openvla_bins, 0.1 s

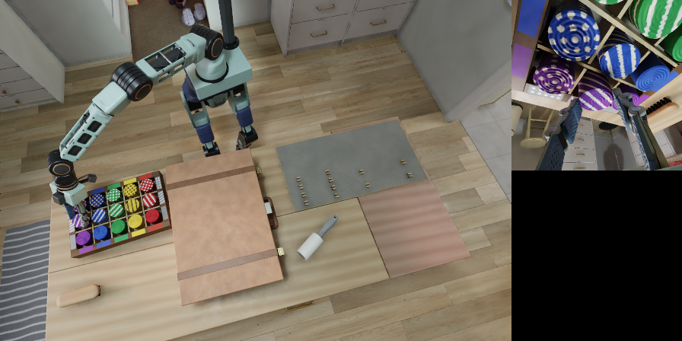R -691 185 1031, -22 75 63, 90 41 -17, 54. Base. Camera 1116, -1 -37 -93

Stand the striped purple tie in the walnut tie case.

128 130 132 128 128 128 88 128 128 128
